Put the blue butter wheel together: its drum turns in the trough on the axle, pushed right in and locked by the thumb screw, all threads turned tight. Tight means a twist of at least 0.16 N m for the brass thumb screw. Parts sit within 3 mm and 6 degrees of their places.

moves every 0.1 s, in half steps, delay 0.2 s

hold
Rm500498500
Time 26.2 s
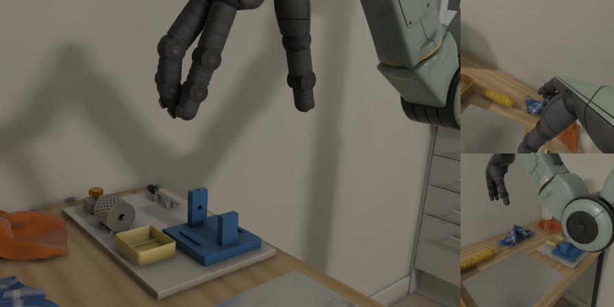C515 R504513362500600500412500452115t519487648i527625649m505626650r484626645e578515418

Ri497500500m500477498r500488501
Ri495500500m501448482r500451492
Ri493500499m502437455r502430465
Rm502456450r503443438
Rm502482466r503475446
hold
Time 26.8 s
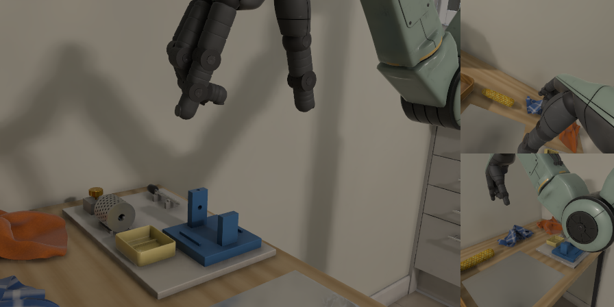C515 R504513362500600500412500452086t519487647i521622649m506562617r484561622e578515418

Rm500499492r500500492
Ri500501500
R495506509501494502500t500503501
R488516523501486506500i500497501r500500499
R481524536502480510500t500509502i500491502m500500497r500500497
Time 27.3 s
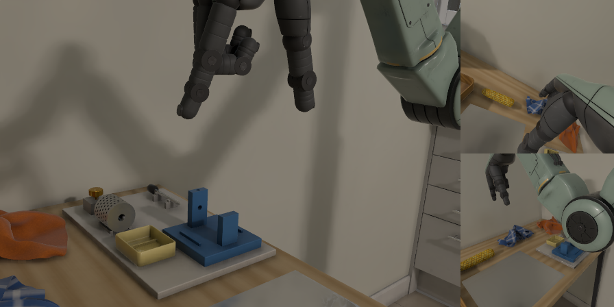C515 R504513362500600500413500451081t520487648i520621650m508553590r486549580e578515419

R478528544503474512500t500501500i500501500m501500500r500500501
R476530545501468513500t500499500m500500501r500500501
R478530544502468514500
R479530542502470514500
R481528541502468514500
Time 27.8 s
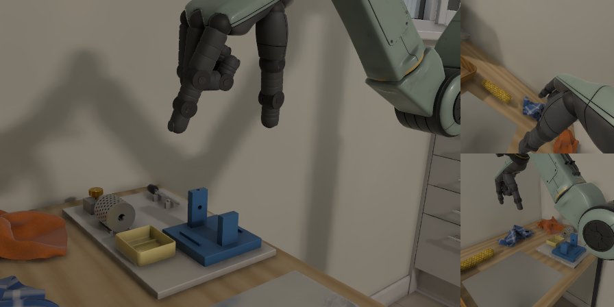C515 R497520373489599501428493431077t520491649i520621650m508553590r486548580e580521430

R481528541501468513500
R480526539501470513500
R480526539504470514500
R481524536504468514500
R481526536502468514500
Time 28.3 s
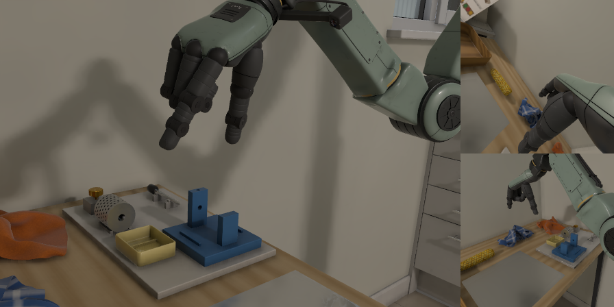C515 R491528384476597497453486413077t520491649i520621650m508553590r486549580e581525440

R482526538502470514500
R482526538503470512500
R481524536503468512500
R481524536502468514500
R480526539502470514500
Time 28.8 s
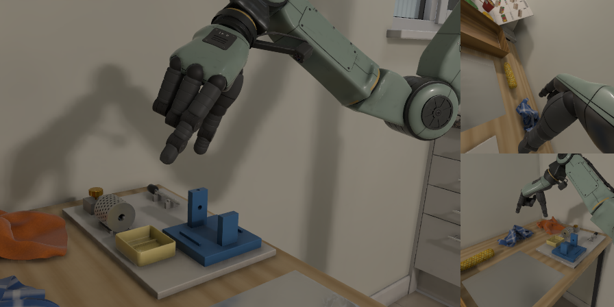C515 R485535394465593491484484403077t520491649i520621650m508553590r486549580e579525447

R480526539504470514500
R480524539504468514500
R480526539504468514500
R480526539503470512500
R478526540503470512500
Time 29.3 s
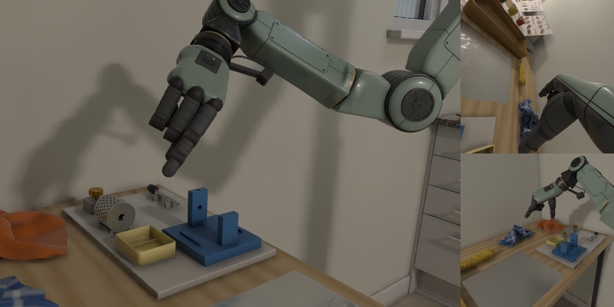C515 R479542405456588480517487402077t520491649i520621650m508553590r486549580e574522453

R477528543504468514500
R476530545504468514500
R476530545504470514500
R475530543504472514500
R476526541503476512500
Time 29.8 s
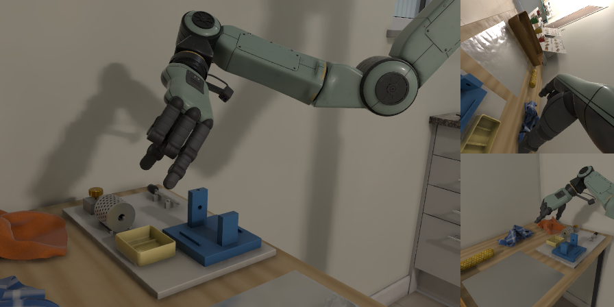C515 R472550416453582468547493412077t520491649i520621650m508553590r486549580e565515459

R482520534503480507500
R487516525502486506500
R491508515502492504500
R498502505
hold
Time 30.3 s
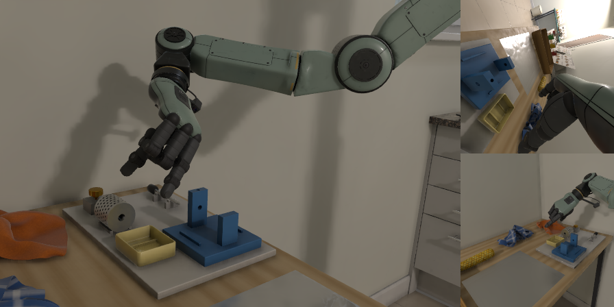C515 R467556425453579460564499423077t520491649i520621650m508553590r486549580e557507463

hold
hold
R500506500
R500520500e500518500
R500536500e500536500
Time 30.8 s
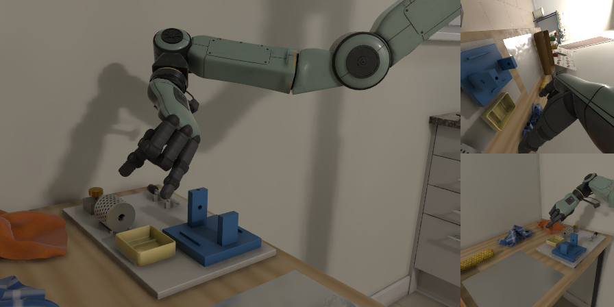C515 R467556425453579460564500423077t520491649i520621650m508553590r486549580e557507463

R500542500e502544499
R497536499e500542500
R500524500e500530500
hold
hold
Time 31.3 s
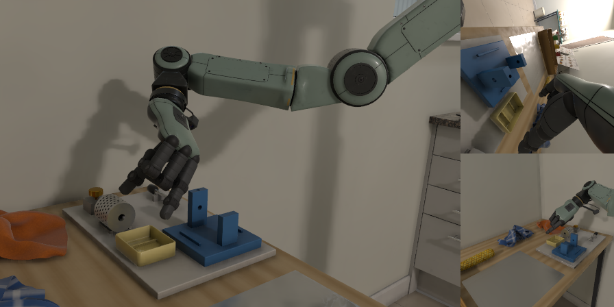C515 R467566425453579460564500423077t520491649i520621650m508553590r486549580e557517463

hold
hold
R500514500t500501500i500498500
R500526500t500505500i500495500
R502536499t500505500i500495500
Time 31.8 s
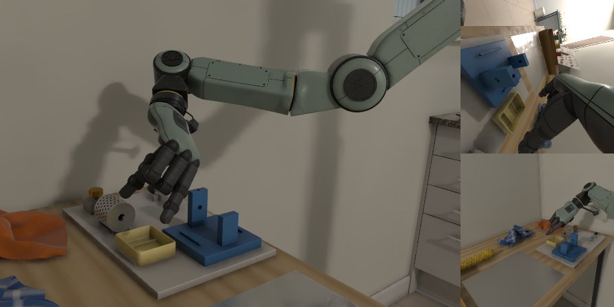C515 R467566425453579460564500423077t520491649i520621650m508553590r486549580e557517463

R502542499t500504501i500496501m500500499
R502546499t500511502i500488502m500500497r500500497
R503544501t500501500i499500500m501500500r500500501
R501538502i500503499m500500501r500500501
R500528500
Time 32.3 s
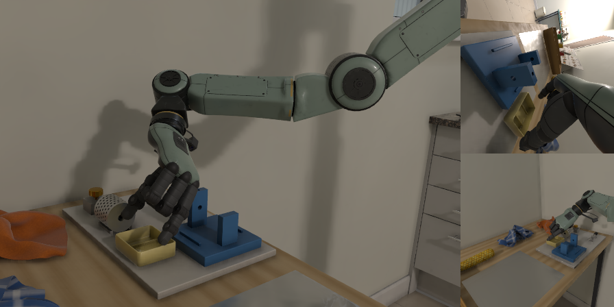C515 R467577425453579460564499423061t520501650i520609651m508553588r486549578e556516463

R500514500
R500504500i500501500
hold
hold
Ri500498500
Rt500504500i500495500
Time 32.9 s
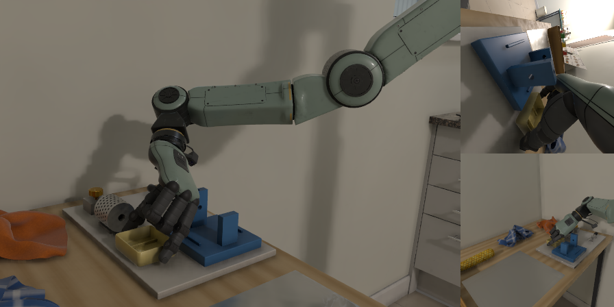C515 R467583425453579460564500423068t520497649i520615650m508553589r486549580e555515463

hold
Ri500496500
Rt500503500i500495500
Rt500503500
Rt500503500i500495500
Rt500503500i500495500
Rt500498500i500495500
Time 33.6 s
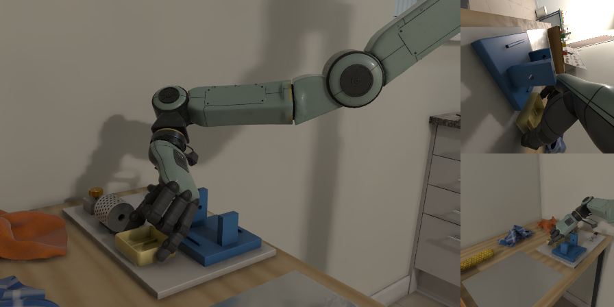C515 R467583425453579460564500423057t520503649i520606650m508553589r486549580e555516463

Rt500504500m500500499r500500499
Rt500511500i500491500m500500496r500500496
Rt500517500i501487500
R500496500i501486500m500500496r500500496
R500482500500502500500t500517500i501483500m501500496r500500497
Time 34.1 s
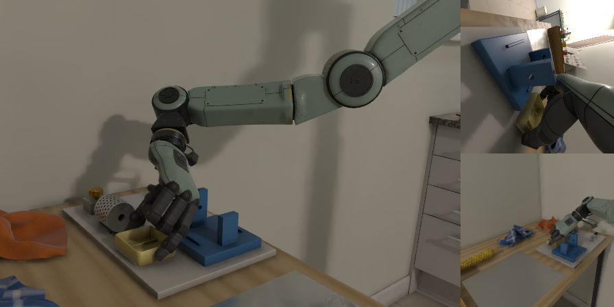C515 R467583425453579460564500423054t520505649i519604650m508553586r486549576e555516463

R500466500500504500500r500500497
R502462499500514500500m500500496r500501497
R506466498500524500500
R507468497500530500500m500500496r500501497
R507466497500532500500
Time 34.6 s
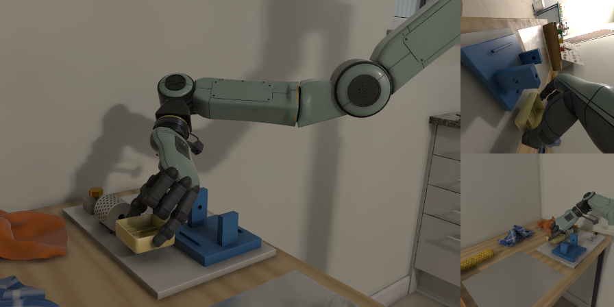C515 R468575425449579466555500417054t520505649i519603650m508553580r486549572e562522462

R510466498498534501500m500501497r500501497
R511468500499536503500
R513472501501536502500
R516474502500536500500m500500499r500501499
R518476501498536501500
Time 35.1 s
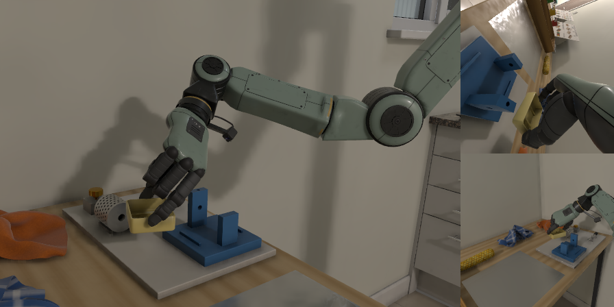C515 R470566426441579485525500403054t519505649i519603650m508554576r486551568e577534460

R519480503498536501500
R521482504501536502500
R524484505501536502500
R524488505500536500500
R524490505500534500500
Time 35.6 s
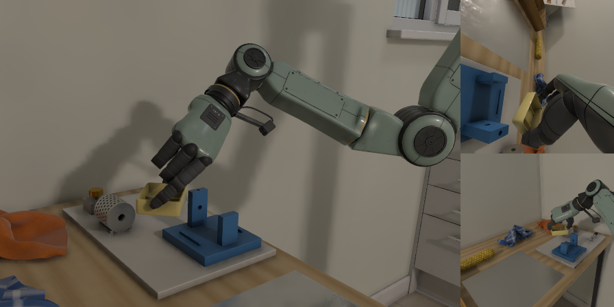C515 R476560428439579506489500401054t519505649i519603650m508554576r486552567e591541457

R524492505501534502500
R527494506501536502500
R527496506500536500500
R527496506500536500500
R529498507500536500500
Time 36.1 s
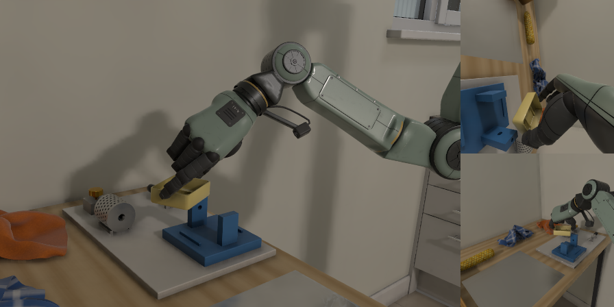C515 R483558431445579527456499410054t519505649i519603650m508554576r486552567e602545454

R530500509500536500500
R528500510503534501500
R527500508503528501500
R522502506500522500500
R518500506500518500500
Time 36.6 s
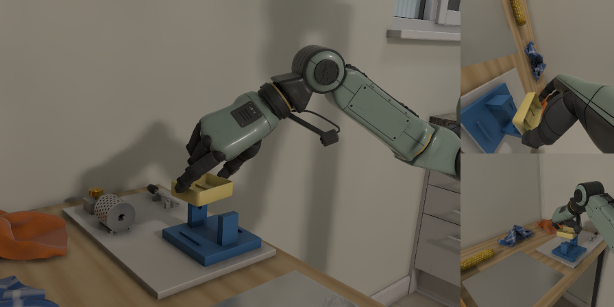C515 R491558434456579543429499429054t519505649i519603650m508554576r486552567e610547452

R511500504502510499500
hold
R502500499500500500500
hold
hold
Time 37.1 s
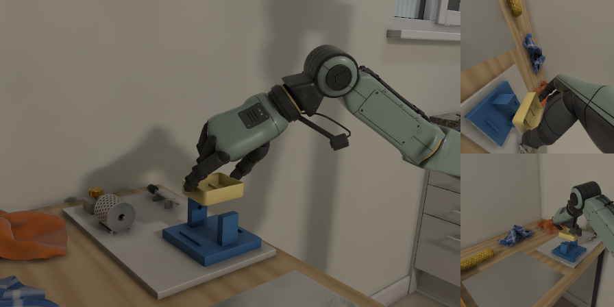C515 R494558435460579547424499436054t519505649i519603650m508554576r486552567e612547452

R500500500499500498500
R500502500497500497500
R500508500
R500518500
R500530500
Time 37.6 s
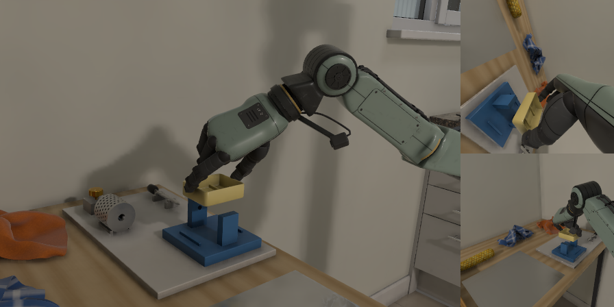C515 R494559435461580546424499436054t519505649i519603650m508554576r486552567e612547452

R500542500
R500546500
R501546502500500500500
R501540502
R502530499
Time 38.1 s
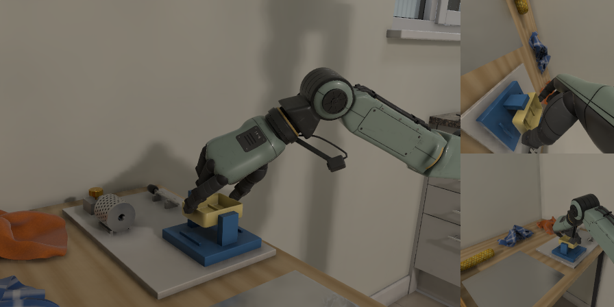C515 R494571435461580546423500436054t519505649i519603650m508554576r486552567e616548453

R502520499
R500514500
hold
hold
hold
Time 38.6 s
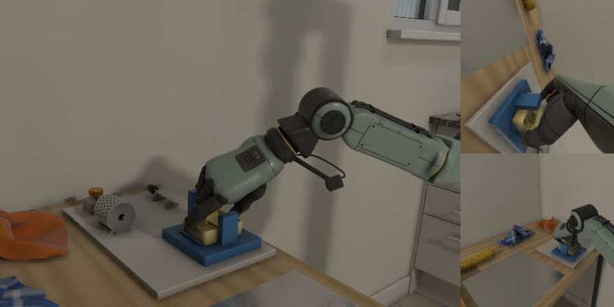C515 R494576435461580546423500436054t519505649i519603650m508554576r486552567e617548454

R500502500t500513500i501488500
Rt500504500i500496500
Rt500499500i500501500
R500494500
R500472500t500499500i500501500
R497446499
R484428503503500501500t500497500i500505500m500499503r500499503
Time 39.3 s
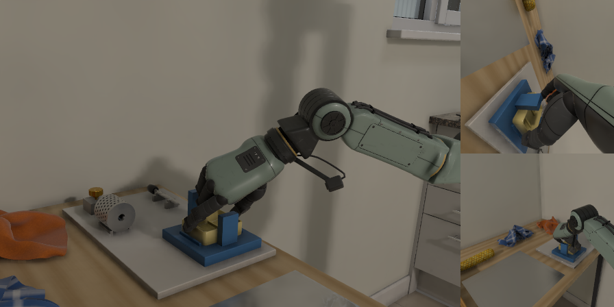C515 R494575435461580546424500436057t519503649i519605650m508554576r486552567e617548454

R465422509506500504500t500493500i500509500m500499508r500498507
R437446516506502504500t500495500m500498509r500497508
R414478524506502504500m500500508r500498507
R404498526507500506500m500500506r500499505
R402508525507500506500
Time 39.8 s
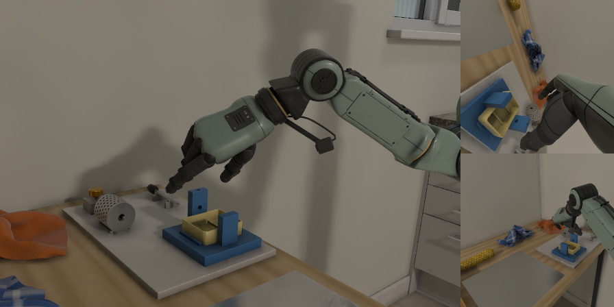C515 R483558438459577549423500436066t519497649i519614650m508552584r486549575e602545451

R404514524507500506500r500500502
R406518525508498508500
R420524521505498507500m500500501
R437528516502500506500
R458530509502500506500
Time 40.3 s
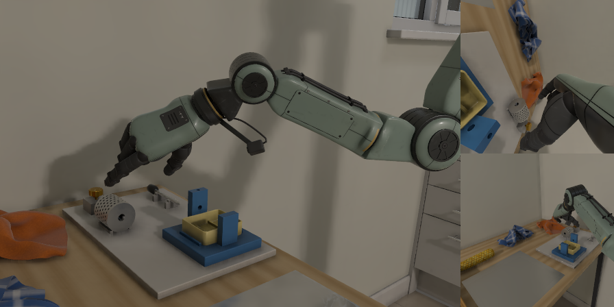C515 R456561445456572554423501436066t519497649i519614650m508552589r486548580e584537450

R478530505502498504500
R494518501
R500508500
hold
hold
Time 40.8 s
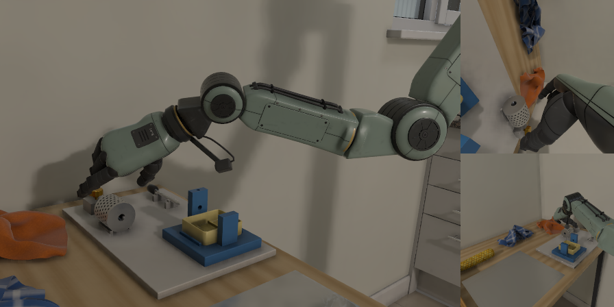C515 R448567447454570555423500436066t519497649i519614650m508552590r486548580e580535450

R499512498t500502500
R499524498t500505500i500496500
R500536500t500508500i500493500
R501540502t500510500i500490500
R501536502t500506500i500495500
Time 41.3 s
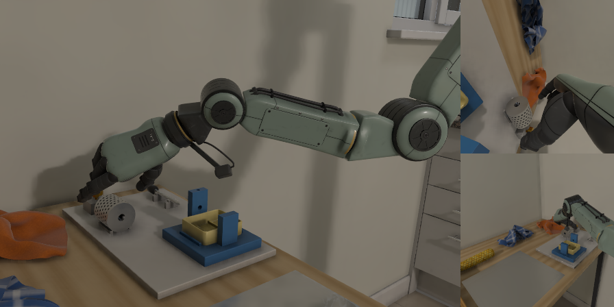C515 R448571447454570555423500436061t519501649i519611650m508552590r486548580e580536450

R502528499t500504500i500497500m500500499r500500499
R501516497t500499500i500501500m500501500r500501500
Rt500503500i500497500
Rt500504500r500500501
Ri500497500
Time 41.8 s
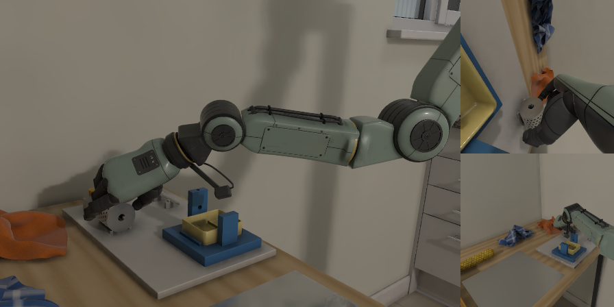C515 R448579447454570555423500436051t520508649i519604650m508553589r486549579e581536450

Rt500503500i500497500m500499499
Rt500508500i501492500m500499497r500500497
Rt500502500i500498500m500499500r500500499
Rt500503500i500498500m500500501r500500501
Rt500504500i500496500
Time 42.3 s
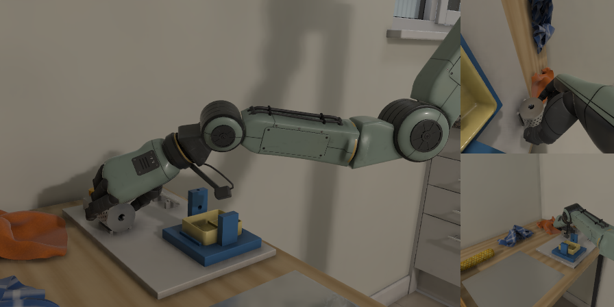C515 R448579447454570555423500436039t519516649i520597650m508552588r487549578e581536450

Rt500504500r500500501
Rt500504500i500495500
Rt500498500i500494500
Rt500498500i500494500
Ri500494500
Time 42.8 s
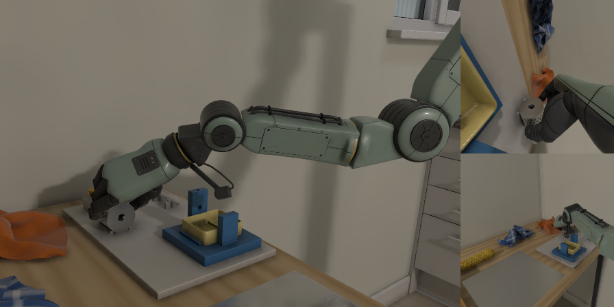C515 R448579447454570555423500436034t519519649i520592650m508552589r487548580e581536450

Rt500507499i500493499m500500499r500500499
R501500502t501515498i502487497m500500496r500500496
Rt502521497i503481496
R501488502i503481496m500500496r500500496
R500470500t501520497i502480496m500500496r500500497
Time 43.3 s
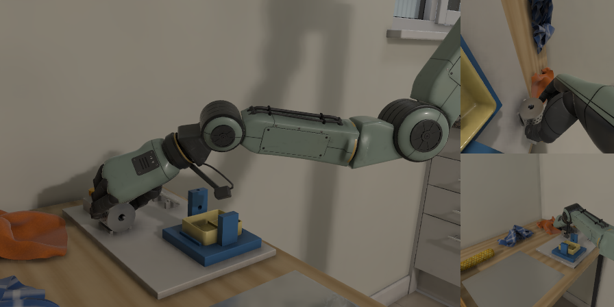C515 R448579447454570555423500436031t520519649i520588650m508552586r487548577e581536450

R511444495m500500496r500500497
R529416492m500500496r500501497
R553418486
R577438478m500500496r500501497
R593458473502500499500
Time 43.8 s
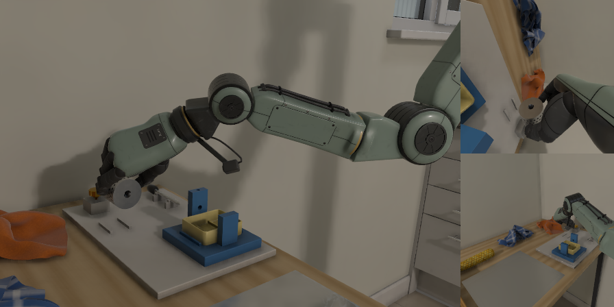C515 R455563445453570554424499436031t520519649i519587650m508552580r486549572e585538450

R597470474502498499500m500501497r500501497
R600476475
R602482474
R594496475m500501499r500501499
R577512478
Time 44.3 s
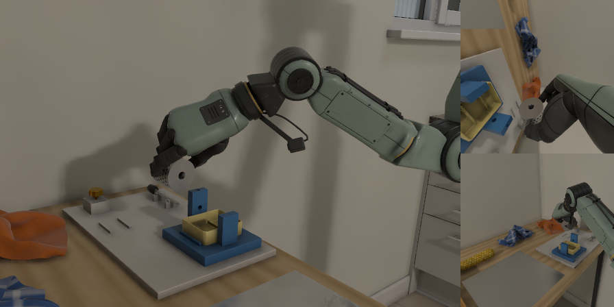C515 R482554438452569554425499434032t520519649i519587650m508553576r486551568e605546450

R552526484
R527534493499500498500
R510526498
hold
hold
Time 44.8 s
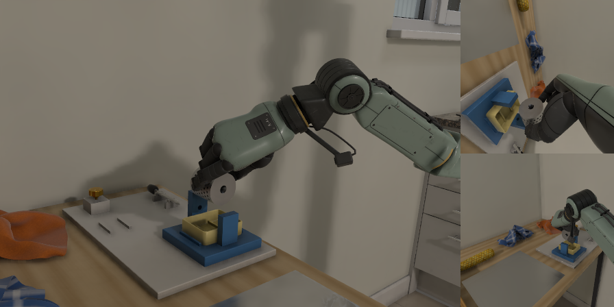C515 R494560434453570554425499434032t520519649i519587650m508554575r486551568e617548453

hold
R500500500
R500504500
R500518500
R500532500
R500542500502502499500
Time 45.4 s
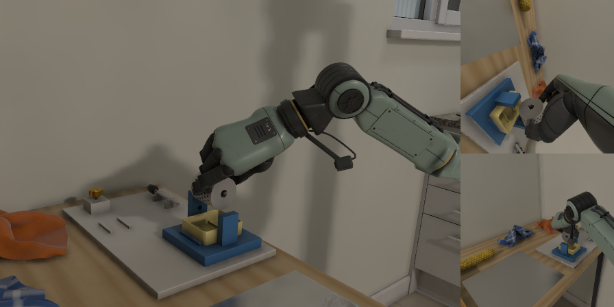C515 R494562434453570554424499434032t520519649i519587650m508554575r486551568e618548453

R500544500
R500536500
R502524499
R502512499
R500508500
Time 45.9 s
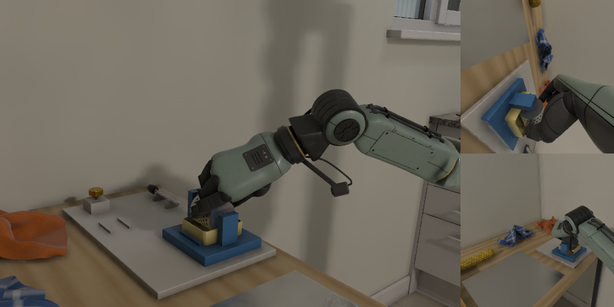C515 R494572434454570555424500435032t520519649i519587650m508554575r486551568e620549454

hold
hold
Rt500520497i503481496
R500502500t500509499i502491499
Rt501500500i500500501
Rt501499500i500501500
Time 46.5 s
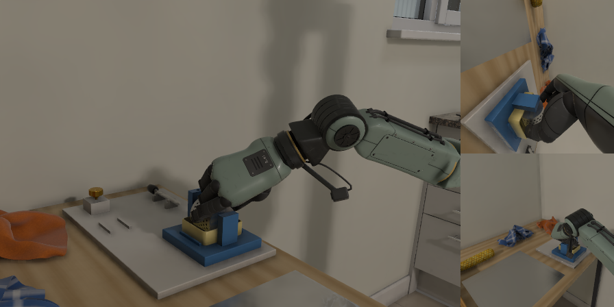C515 R494573434454570555424500435032t519519649i519587650m508554575r486551568e620549454

R500496500
R498472501t500499500i500500499
R496446506496500500500t500499500i500501500
R482438529486502493500t500495500i500506500m500499502r500499502
R465446554478502485500t500493500i500510500m500499507r500498506
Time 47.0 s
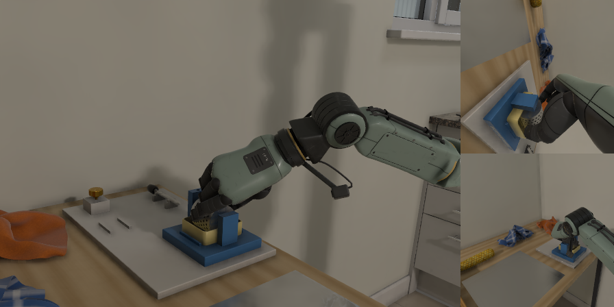C515 R494569435454570554424500435035t520517649i519589650m508554575r486551568e619549453

R451476573473502483500t500494500i500510500r500499506
R445504585471504484500t500497500m500500507r500499507
R445516589469504483500t500501500m500500507r500499506
R445516589469504483500m500499506
R444516587469504483500
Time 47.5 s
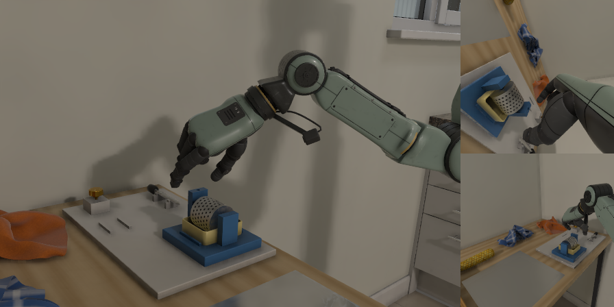C515 R483563452465586537422495437047t520510649i519600650m508553584r487549576e601545457

R444518587469504483500m500500502r500500501
R448518583471502484500
R452516577474502485500
R456514571477504488500
R458514566480504489500
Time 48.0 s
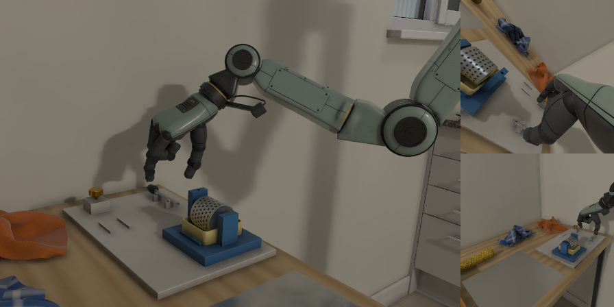C515 R468568474482598510420491441045t520512649i519601650m508552590r487549579e579534472

R463512557485502491500
R471508545489502496500
R482506529493502499500
R495502513497500499500
hold
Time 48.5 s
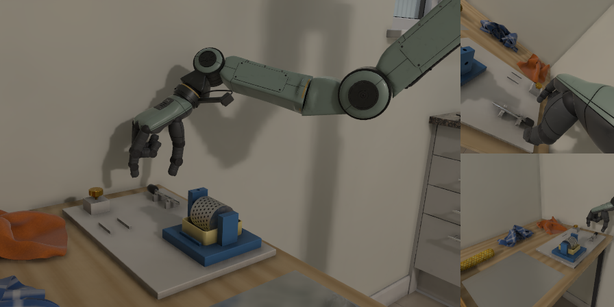C515 R459572489491599494417489445045t520512649i519601650m508553590r487549579e566522483

hold
R499502498
hold
hold
R500510500t500503500i500498500
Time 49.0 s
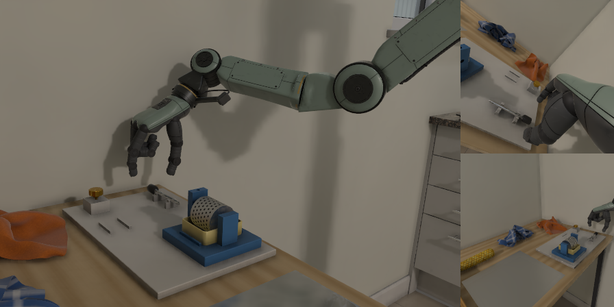C515 R458572490491599494418489445045t520512649i519601650m508553590r487549579e565521483

R500522500t500507500i500494500
R499530498t500509500i500491500
R499536498t500511500i500490500
R500532500t499510500i500490500
R500524500t500509500i500494500
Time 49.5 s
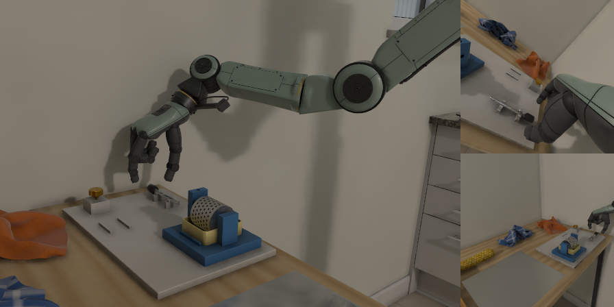C515 R458577490491599494418489444034t520519649i519593650m508553590r487549579e565521483

R500512500t500502500i501494500
R500504500t500503500i500495500
Rt500502499i500495499
Rt501509498i501490498m500500497r500500498
Rt500502500i500498500m499500500r500500501
